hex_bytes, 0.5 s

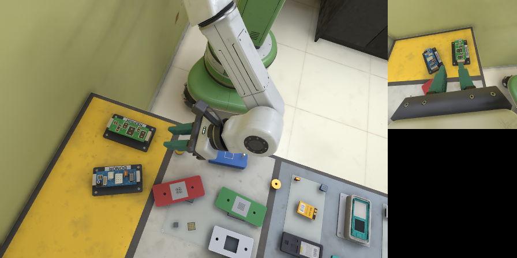R 14 592 225, -74 65 17, 23 2 97, 30. Base. Camera 1591, 10 92 39, 99 -11 0

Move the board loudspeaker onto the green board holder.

7D78468328ED81F6F6AE3800800800
